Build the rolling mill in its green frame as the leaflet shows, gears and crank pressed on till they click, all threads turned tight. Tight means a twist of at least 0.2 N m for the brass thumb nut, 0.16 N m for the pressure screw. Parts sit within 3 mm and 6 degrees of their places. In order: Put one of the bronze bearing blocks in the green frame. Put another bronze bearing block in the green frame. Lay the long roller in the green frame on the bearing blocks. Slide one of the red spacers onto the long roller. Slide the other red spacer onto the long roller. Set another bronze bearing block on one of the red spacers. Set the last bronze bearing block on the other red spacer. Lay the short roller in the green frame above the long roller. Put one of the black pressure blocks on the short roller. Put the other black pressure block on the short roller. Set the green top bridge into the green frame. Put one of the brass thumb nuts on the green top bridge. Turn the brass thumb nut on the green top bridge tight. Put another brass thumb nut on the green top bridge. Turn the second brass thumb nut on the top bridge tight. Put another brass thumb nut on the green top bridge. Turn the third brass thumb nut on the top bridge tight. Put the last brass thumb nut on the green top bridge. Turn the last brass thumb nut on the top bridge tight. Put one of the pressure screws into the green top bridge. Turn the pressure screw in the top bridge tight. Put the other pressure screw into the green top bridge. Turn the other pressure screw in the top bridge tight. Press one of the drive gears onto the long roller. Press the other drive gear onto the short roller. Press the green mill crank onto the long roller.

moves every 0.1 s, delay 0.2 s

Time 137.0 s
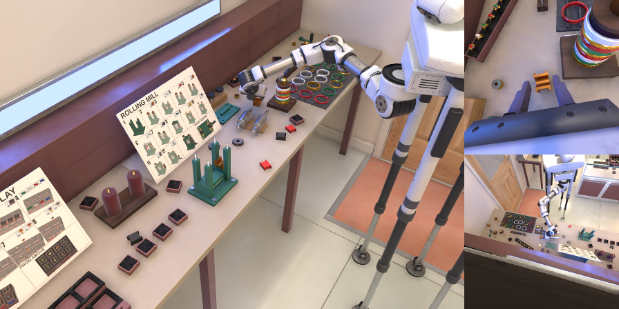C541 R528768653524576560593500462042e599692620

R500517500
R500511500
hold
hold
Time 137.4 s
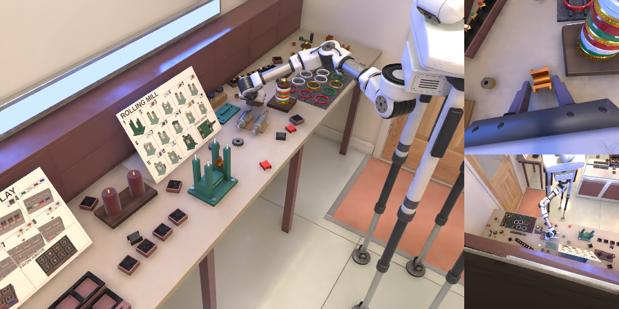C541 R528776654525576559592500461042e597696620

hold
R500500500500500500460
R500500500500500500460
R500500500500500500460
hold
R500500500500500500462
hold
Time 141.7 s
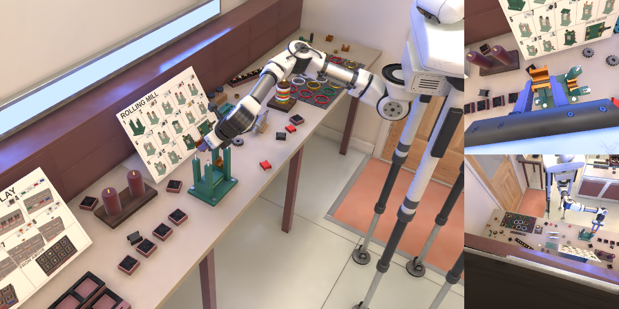C541 R474723511450577539561500579031e553670562

hold
hold
hold
hold
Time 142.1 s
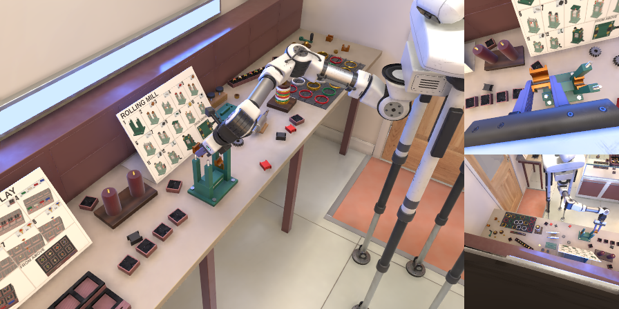C541 R472724506448577537558500582031e552671560

hold
R501509500500500501500
R501519499
R502524499500500501500
R502521498
R502515499
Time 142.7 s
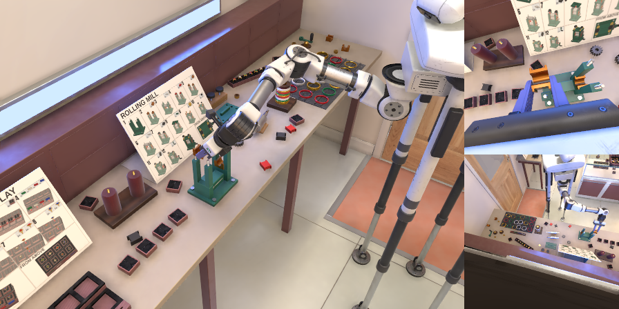C541 R472728506447576537558500582031e551672560

R501510500
R500506500
R500505500
hold
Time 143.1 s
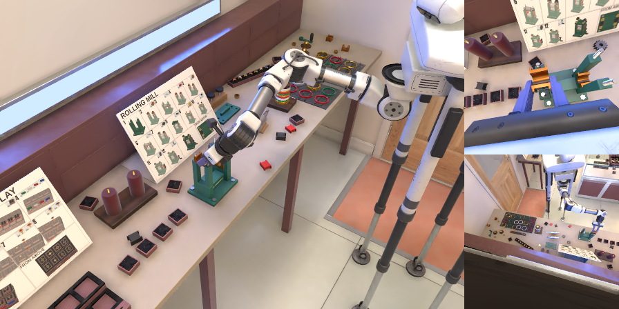C541 R473735505447576537558501582031e550675560

R500501500
hold
hold
R500509500
R500519499
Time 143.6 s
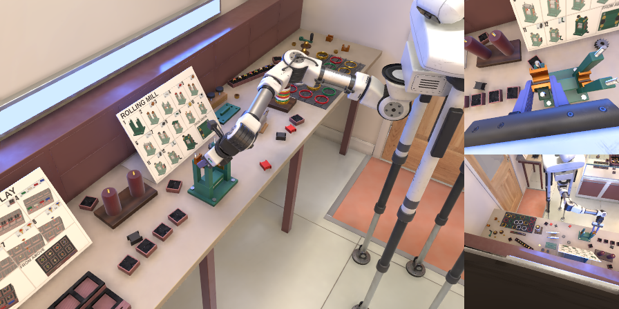C541 R473736505447576537558501582031e550676560

R500526499
R500526499500499501500
R500526499
R499527499
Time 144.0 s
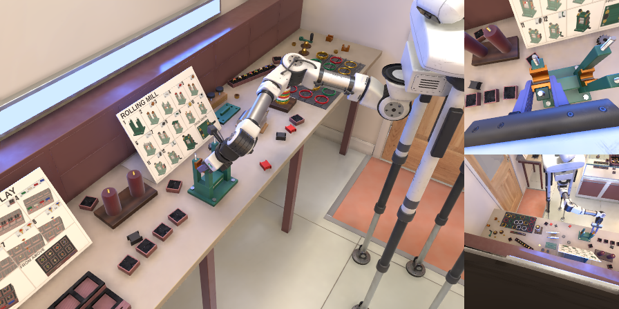C541 R473743505447576537558500582031e549680560

R499526499
R500524498
R500518498
R500511498
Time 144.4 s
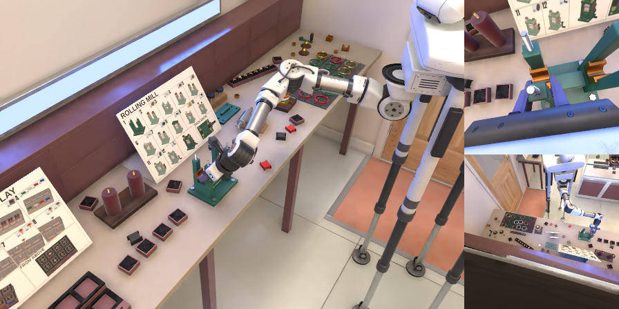C541 R473754505446576537557501582031e548685559

R499504498
hold
hold
R500500500500500500500
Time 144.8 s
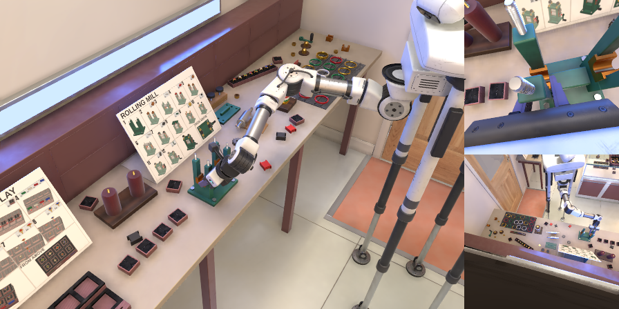C541 R473759505446576537557501582031e548688558

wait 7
R500500500500500500511
hold
hold
hold
hold
hold
hold
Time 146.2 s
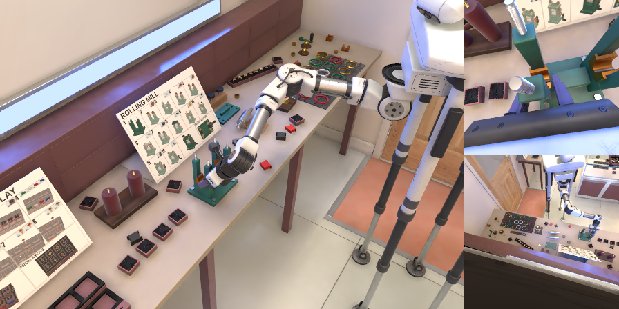C541 R473759505446576537557501582042e548688558

hold
R507490495
R514479489
R523466483
R530461483499498500513
R540465493499493497500
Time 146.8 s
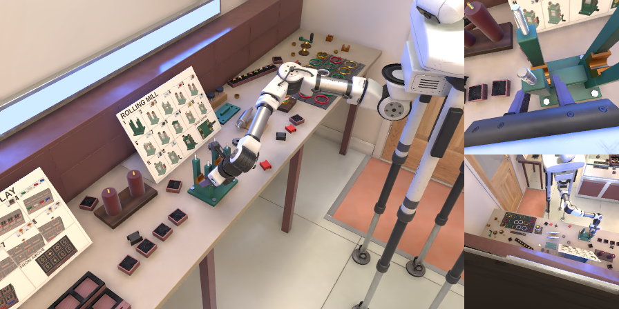C541 R475757504446576537557501582042e548686558

R548475508498487495500
R552487523497481492500
R552497533497477491500
R550501540498476490500
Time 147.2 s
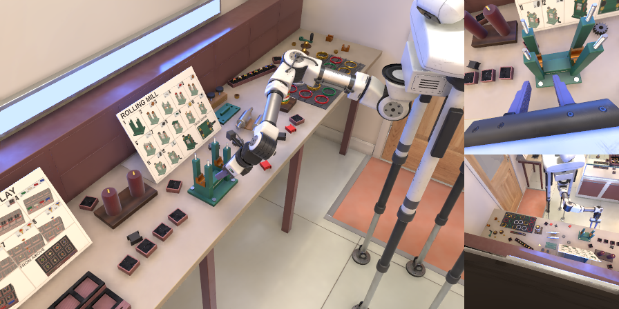C541 R488743499446577533552500586042e552676566

R547502544498475489500
R541502549499475489500
R536502554500475489500
R530502558501475489500
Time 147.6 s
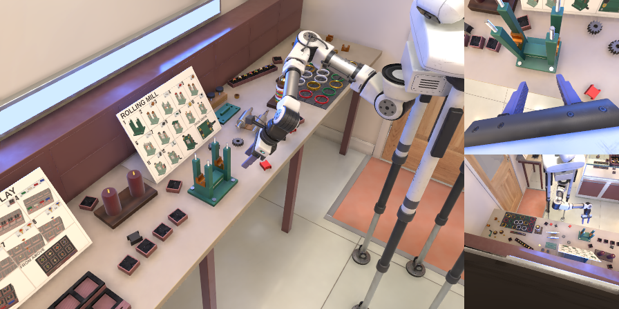C541 R512741515449586510518499598055e569673594

R525502560501475489500
R521504562502475490500
R518506563503476490500
R514509564504476490500
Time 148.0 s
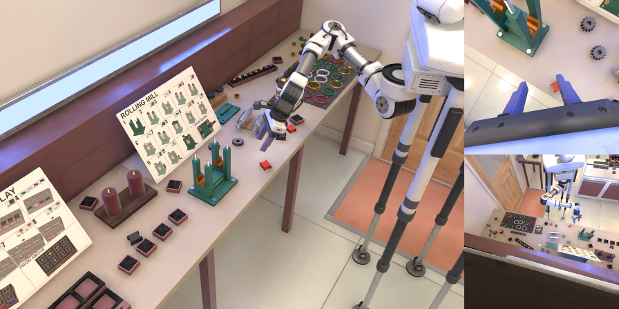C541 R524742534460592496487498599055e596674616

R509512564505475491500
R504516564506474491500
R500519564507475492500
R497521563507475492500
